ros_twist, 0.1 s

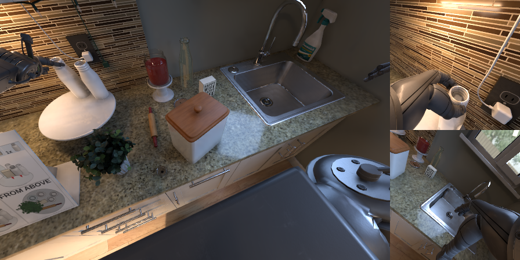R 216 -645 302, 0 0 -100, 100 0 0, 81, tips 13 -11 103, 20 89 104, 5 90 105, -9 34 56, -18 33 50. L 817 256 249, 61 -52 -60, -65 -76 1, 36, tips 13 -18 104, 20 -66 105, 6 -66 105, -9 -36 47, -18 -35 43. Base. Head -23 55. Camera 120 -29 576, 52 -22 -82, -39 -92 0

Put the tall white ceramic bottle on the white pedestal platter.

right_twist: {linear: {x: 0.000, y: 0.000, z: 0.000}, angular: {x: 0.00, y: 0.00, z: 0.00}}
right_gripper: {position: 0.081}
right_thumb: {thumb_x: 0.000, thumb_y: 0.000, thumb_z: 0.000}
right_index: {index_x: 0.000, index_y: 0.000, index_z: 0.000}
right_middle: {middle_x: 0.000, middle_y: 0.000, middle_z: 0.000}
right_ring: {ring_x: 0.000, ring_y: 0.000, ring_z: 0.000}
right_little: {little_x: 0.000, little_y: 0.000, little_z: 0.000}
left_twist: {linear: {x: 0.000, y: -0.007, z: -0.006}, angular: {x: 0.00, y: 0.00, z: 0.00}}
left_gripper: {position: 0.021}
left_thumb: {thumb_x: -0.026, thumb_y: 0.101, thumb_z: 0.029}
left_index: {index_x: 0.006, index_y: -0.045, index_z: 0.015}
left_middle: {middle_x: -0.003, middle_y: -0.055, middle_z: 0.017}
left_ring: {ring_x: 0.000, ring_y: 0.000, ring_z: 0.000}
left_little: {little_x: 0.000, little_y: 0.000, little_z: 0.000}
cmd_vel: {linear: {x: 0.000, y: 0.000}, angular: {z: 0.00}}
head: {pan: 0.00, tilt: 0.00}
